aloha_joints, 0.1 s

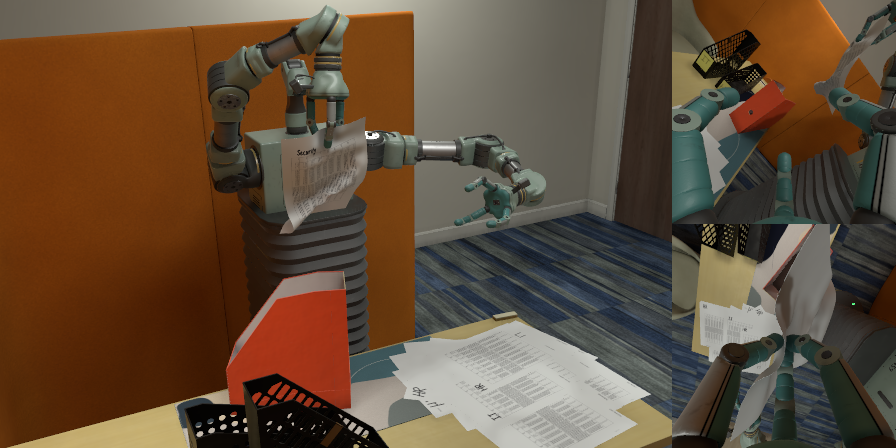R joints 138 10 -101 59 -117 148 -2, 488 -91 609, 11 -11 -99, -98 15 -13, 0, tips 0 -9 148, 6 5 148, -4 4 147. L joints 77 76 -85 93 -18 67 -129, 499 287 382, 28 -96 -2, -19 -7 98, 100, tips 0 58 146, 50 -29 147, -51 -29 147. Torso joints 368. Camera 1795 -607 928, -87 35 -34, 39 92 -4
[1.341, 1.324, -1.484, 1.616, -0.315, 1.167, -2.250, 0.71, 0.000, 0.058, 0.146, 0.050, -0.029, 0.147, -0.051, -0.029, 0.147, 2.415, 0.178, -1.770, 1.034, -2.048, 2.588, -0.038, 0.00, 0.000, -0.009, 0.148, 0.006, 0.005, 0.148, -0.004, 0.004, 0.147, 0.368]

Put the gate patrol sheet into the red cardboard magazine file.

[1.340, 1.324, -1.484, 1.613, -0.316, 1.170, -2.252, 0.71, 0.000, 0.058, 0.146, 0.051, -0.029, 0.147, -0.051, -0.029, 0.147, 2.486, 0.192, -2.057, 0.972, -1.980, 2.660, -0.214, 0.40, 0.000, 0.028, 0.119, -0.035, -0.020, 0.102, 0.034, -0.019, 0.105, 0.368]
